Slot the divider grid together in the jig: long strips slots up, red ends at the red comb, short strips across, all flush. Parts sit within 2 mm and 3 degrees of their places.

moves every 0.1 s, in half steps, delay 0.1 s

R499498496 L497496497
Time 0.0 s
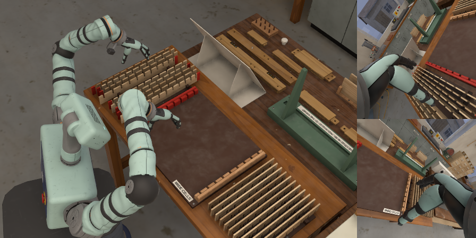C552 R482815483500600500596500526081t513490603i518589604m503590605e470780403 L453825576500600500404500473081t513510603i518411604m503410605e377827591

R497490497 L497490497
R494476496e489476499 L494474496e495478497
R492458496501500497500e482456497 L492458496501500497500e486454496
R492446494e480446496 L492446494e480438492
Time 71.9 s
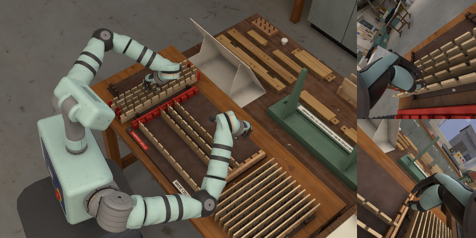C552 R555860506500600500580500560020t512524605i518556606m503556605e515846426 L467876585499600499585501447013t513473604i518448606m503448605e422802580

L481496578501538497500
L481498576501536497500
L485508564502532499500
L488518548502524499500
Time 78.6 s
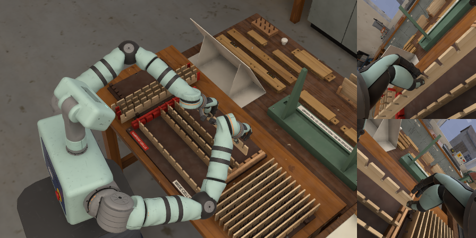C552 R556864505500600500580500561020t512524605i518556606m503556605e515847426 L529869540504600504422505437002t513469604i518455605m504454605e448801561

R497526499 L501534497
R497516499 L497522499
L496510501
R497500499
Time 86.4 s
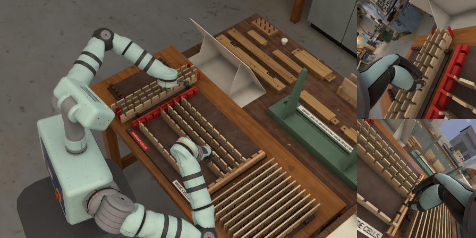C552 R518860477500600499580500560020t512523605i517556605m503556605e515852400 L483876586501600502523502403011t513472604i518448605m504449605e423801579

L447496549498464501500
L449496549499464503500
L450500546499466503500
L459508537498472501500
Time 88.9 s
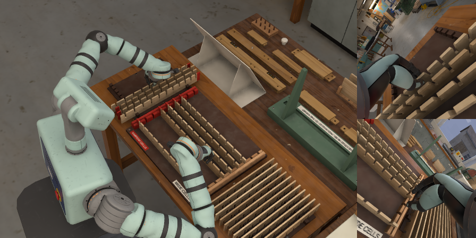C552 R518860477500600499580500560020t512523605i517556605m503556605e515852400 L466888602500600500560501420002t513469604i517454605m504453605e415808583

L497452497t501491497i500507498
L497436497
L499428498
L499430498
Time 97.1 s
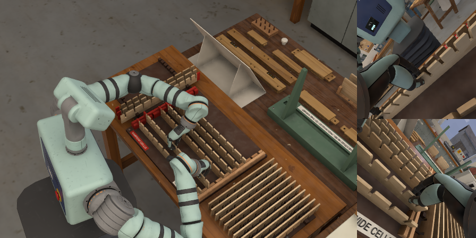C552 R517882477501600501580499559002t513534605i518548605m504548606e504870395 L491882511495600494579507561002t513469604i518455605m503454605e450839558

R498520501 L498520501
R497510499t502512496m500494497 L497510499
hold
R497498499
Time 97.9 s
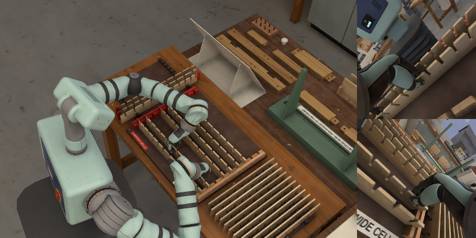C552 R517886476501600501580499559002t513534605i518548605m504548606e502872393 L491887511495600494579507561002t513469604i518455605m503454605e450841558

R497500499t500499500m500501500 L497500499t500501500i500499500m500498500
R497498499t500498500i500502500m500502500 L497498499t500502500i500498500m500498500
R498488501t500498500i500502500m500502500 L497488499t500502500i500498500m500497500
R498476501 L496478501i500498500m500498500
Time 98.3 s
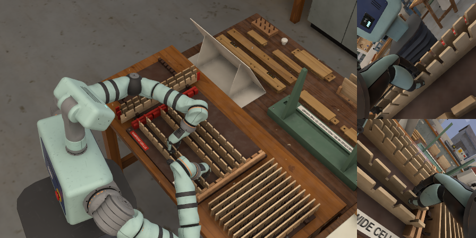C552 R517887477501600501580499559006t513532605i518550605m504550606e502872393 L491887511495600494579507561006t512471604i518453605m503452605e449842558

R501464502t500491500i500507500m500507500 L497466503i500496500m500498500
R509454508t500492499m500505499 L496456508500504500500i500497500m500498500
R526450521i500504500 L491462524500512500500
R543454534i499500500 L488472540500520500500t500501500
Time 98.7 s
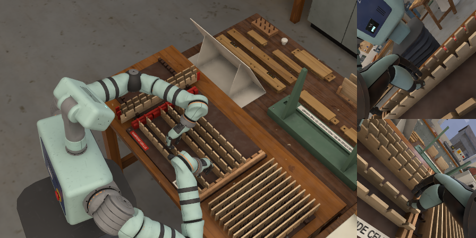C552 R519879478501600501580498559019t513525605i518556605m504556605e505869396 L491880513495600495580507559010t512472604i518449605m503449605e450838559

R560462548i500499500e523474551 L484484554499530498500t500501501
R571466556e520472561 L483492564501534497500
R577466561500498500500e519466563 L483496569502536499500
R579466560 L480496568500538500500
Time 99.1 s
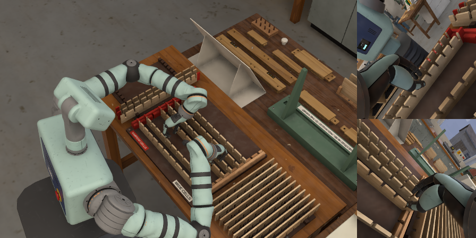C552 R531872487500600500581499559020t513523604i518555605m503556605e510862407 L488877524496600495590506543012t512473605i518449605m503448605e448828564

R578468558 L480496568501538497500
R576468559 L480496568501536497500
R576468559501500497500 L480496568502536499500
R573470554 L481496570501538497500
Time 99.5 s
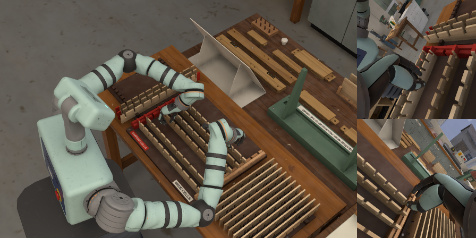C552 R551865502499600500580501560020t513523604i518555605m503556605e514852421 L484877541496600497599505513012t512473605i518449605m503448605e445818567

R556476543501500497500 L481496570501538497500
R539482529 L480496568502536499500
R520488515 L481494565501536497500e479478513
R505494503 L481494565501536497500
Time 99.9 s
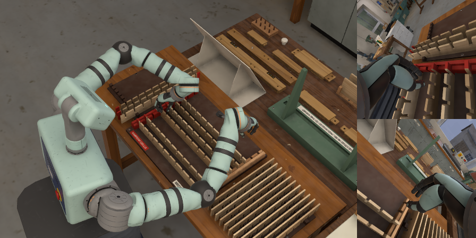C552 R563860511499600499580501560020t513523604i518555605m504556605e515841433 L480877557496600498599503485012t512473605i518449605m503448605e441810570

L482496567501536497500
R499498498 L482496567501538497500
R499498498 L482496567504538499500
L482496567504536499500
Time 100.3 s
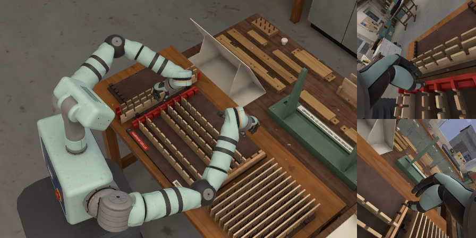C552 R563860511500600500580500560020t513523604i518555605m503556605e514841434 L477876572498600498591501458012t512473605i518449605m503448605e434805574

L482496567501536497500
L481496565501536497500
L481496565501536497500
L483498563501534497500
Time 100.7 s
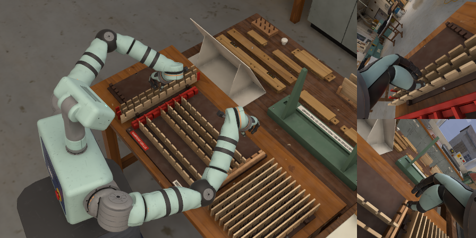C552 R563860511500600500580500560020t513523604i518555605m503556605e514841433 L473876587499600500576501434012t512473605i518449605m503448605e426802578

L485508551501528497500
L489516537501522497500
L492520521502512499500
L496516508502504499500
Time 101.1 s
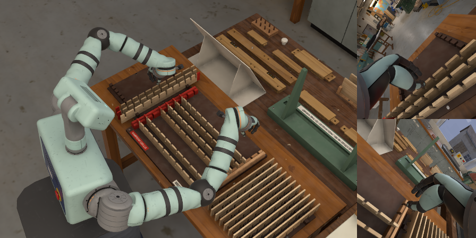C552 R563860511500600500580500560020t513523604i518555605m504556605e514841433 L471879598500600500561500421012t512473605i518449605m503448605e418802581

L500508500500502500500
L499500496
hold
hold
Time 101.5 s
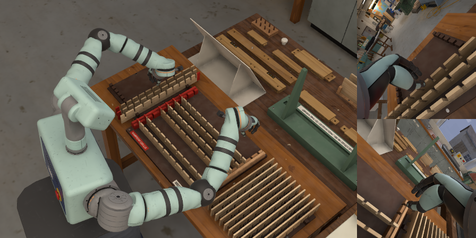C552 R563860511500600500580500560020t513523604i518555605m504556605e514841433 L470882598500600500560500420012t512473605i518449605m503448605e418804581

hold
L499496498
L501496497
R500496494
hold
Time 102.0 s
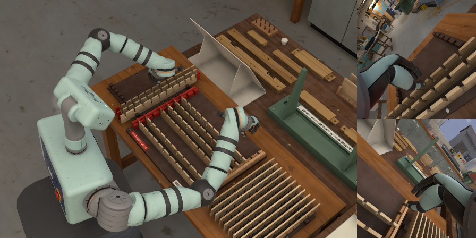C552 R563860511500600500580500560020t513523604i518555605m503556605e514841433 L471882599500600500560500420012t512473605i518449605m503448605e418804581

R499498496 L499494496
hold
L499496498
L499504498
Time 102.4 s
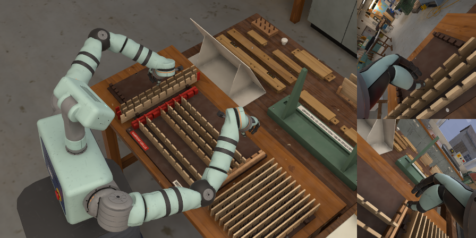C552 R563860511500600500580500560020t513523604i518555605m503556605e514841433 L471881598500600500560500420012t512473605i518449605m503448605e418803581

L499516496
L499524496
L499524496
L499516496t501494500i500505500m500504501
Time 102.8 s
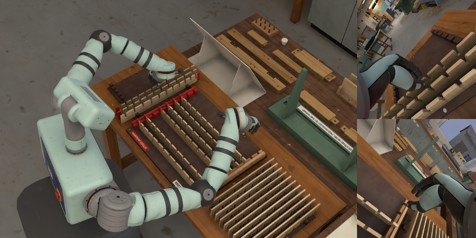C552 R563861511500600500580500560020t513523604i518555605m503556605e514841433 L471886598500600500560500420012t512473605i518449605m503448605e419806581

L499508496
L499502496t500494500i500505500m500505500
Lt500499500i500506500m500506500
Lt500498499i500501499m500502499
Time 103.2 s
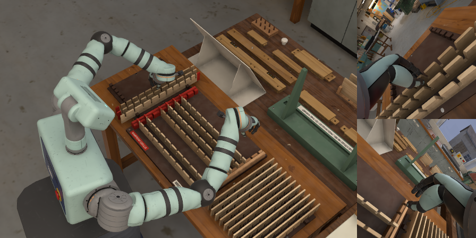C552 R563860511500600500580500560020t513523604i518555605m503556605e514841433 L471888598500600500560500420004t513469605i518453606m503452606e420807581

Lt501492498i500503498
Lt501487495i499504497m501501498
Lt501486495i499507497m501503498
L499490498m501504498
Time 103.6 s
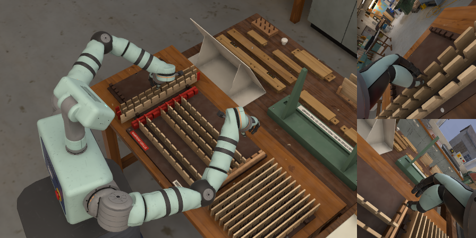C552 R563861511500600500580500560020t513523604i518555605m503556605e514841433 L471888598500600500560500420002t513468605i518453605m503453605e420807581

L499478498t501489496i500508497m500505498
L497460499
L497442497502500499500
L499430496
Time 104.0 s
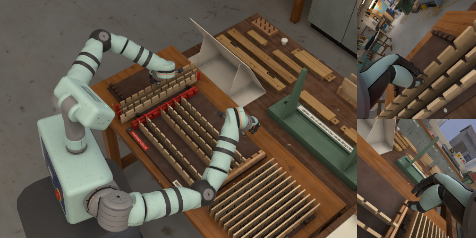C552 R563861511500600500580500560020t513523604i518555605m503556605e514841433 L471883598500600500560500420001t513467604i518453605m503453605e419805581

L499428496500500500500
L499438498e489478497
L499454498
L499472498
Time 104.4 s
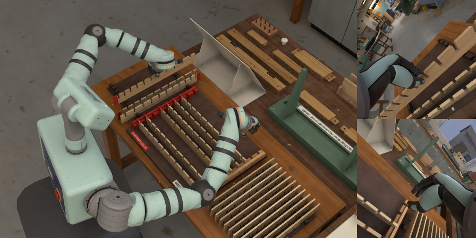C552 R563861511500600500580500560020t513523604i518555605m504556605e514841433 L471869598501600500560500420001t513467604i518453605m503453605e415798581

L499486498
hold
L499496496
hold
hold
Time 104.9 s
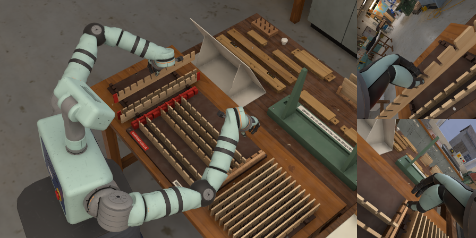C552 R563861511500600500580500560020t513523604i518555605m503556605e515841433 L471867598500600500560500420001t513467604i518453605m503453605e415796581

R497494497 L509494489500506500500
R496494495 L519492481500514500500
R498494494501500502500 L534492470502524499500
L546490460502532499500
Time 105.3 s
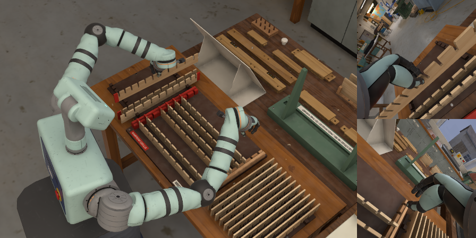C552 R563860511500600500580500560020t513523604i518555605m503556605e515841433 L473867597500600500556500417001t513467604i518453605m503453605e416796580

L551488456502534499500
L553488455502536499500
L553490455500536500500
L553490455500538500500
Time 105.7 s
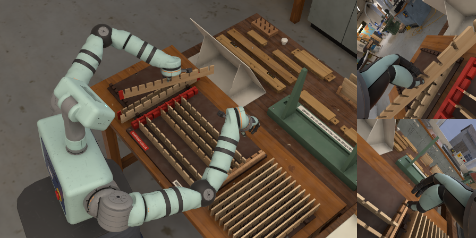C552 R563860511499600500580501560020t513523604i518555605m503556605e515841433 L484865588500600501533501406001t513467604i518453605m503453605e423795577

L552488453502538499500
L550488454502536499500
L551490456502536499500
L553492455499536498500
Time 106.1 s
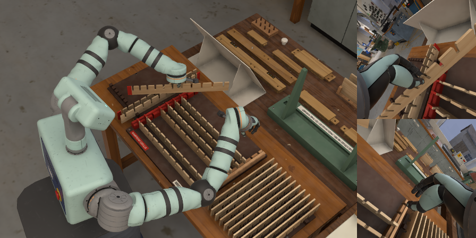C552 R563860511499600500580500560020t513523604i518555605m503556605e515841433 L497864577500600502502502400001t513467604i518453605m503453605e429794574

L553494455499536498500
L551496456502536499500
L551500456502536499500
L550502454501536497500
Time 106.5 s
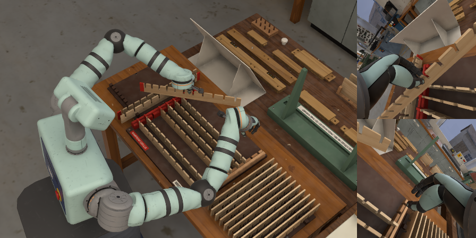C552 R563860511499600500580501560020t513523604i518555605m503556605e515841433 L508863569501600503478503403001t513467604i518453605m503453605e436795570

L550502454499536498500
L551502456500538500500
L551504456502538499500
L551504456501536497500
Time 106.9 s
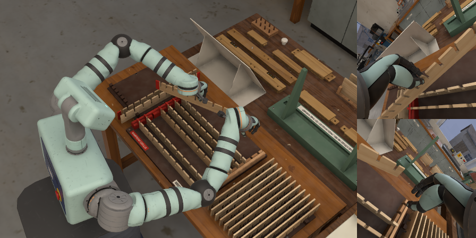C552 R563860511499600500580500560020t513523604i518555605m503556605e515841433 L520865559501600503452503413001t513467604i518453605m503453605e442797566

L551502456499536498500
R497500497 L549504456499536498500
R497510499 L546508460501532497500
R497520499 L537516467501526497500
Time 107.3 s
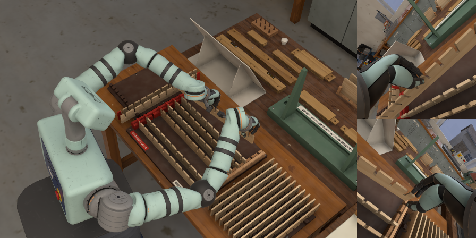C552 R563861511500600500580500560020t513523604i518555605m504556605e515841433 L533866548502600503427504431001t513467604i518453605m503453605e448801562

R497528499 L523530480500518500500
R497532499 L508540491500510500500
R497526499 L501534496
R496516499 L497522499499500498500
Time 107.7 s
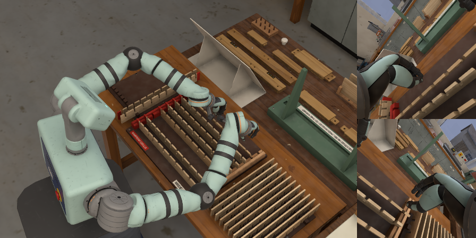C552 R563867511499600500580501560020t513523604i518555605m503556605e514844432 L537874544502600504420504440000t512462603i518456604m504456604e452807559

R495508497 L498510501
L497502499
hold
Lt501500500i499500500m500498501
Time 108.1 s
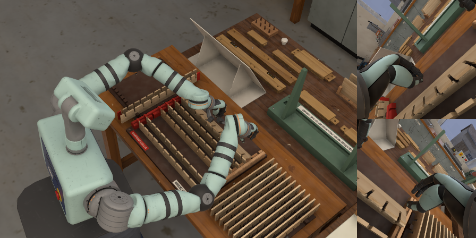C552 R563870511499600500580500560020t513523604i518555605m503556605e513846432 L537876544503600503420504440000t512462603i518456604m504456604e452809559

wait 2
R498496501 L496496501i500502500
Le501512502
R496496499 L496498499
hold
